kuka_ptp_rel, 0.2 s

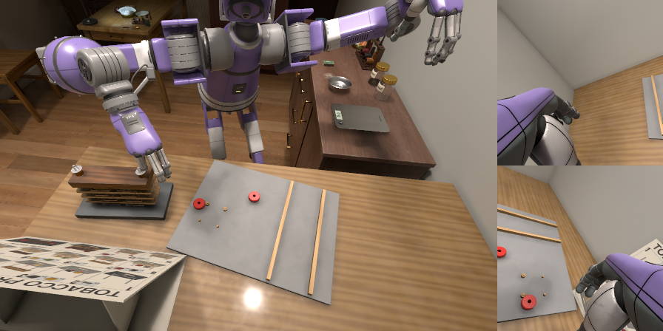R joints 144 90 -89 127 90 -73 21, 433 -310 1006, 0 -1 -100, 95 30 -1, 68, tips 15 4 127, 23 85 125, 6 89 125, -10 41 66. L joints 161 67 -71 106 96 -109 40, 419 300 1215, 0 0 -100, -100 0 0, 96, tips 15 12 123, 21 -106 124, 4 -106 125, -13 -107 122. Torso joints 333. Base. Camera 836 -228 1438, -61 22 -76, 29 96 4

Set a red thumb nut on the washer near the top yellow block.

R: PTP_REL {A1 -4.58, A2 -2.85, A3 -2.57, A4 0.67, A5 -2.38, A6 6.97, A7 -1.88}
R: GRIP(63.2)
R: SET_thumb({thumb_x 0.2, thumb_y 1.7, thumb_z -0.1})
R: SET_index({index_x 0.0, index_y -5.0, index_z 0.1})
